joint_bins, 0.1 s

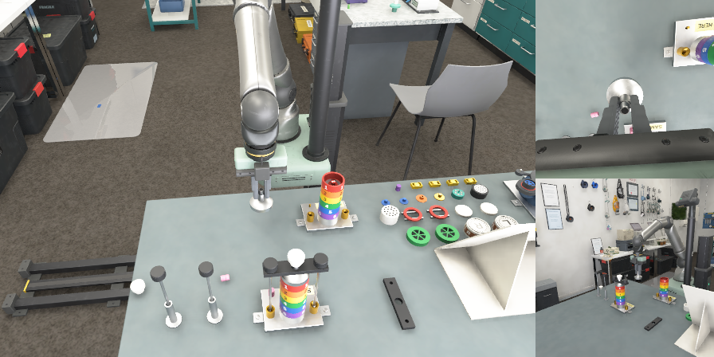R joints -52 22 34 97 -13 66 0, 142 489 170, 0 0 -100, -100 0 0, 15. Torso joints 437. Camera 188 1133 789, -7 -74 -66, -100 10 0

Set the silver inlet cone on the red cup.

123 123 131 129 130 131 135 0 128
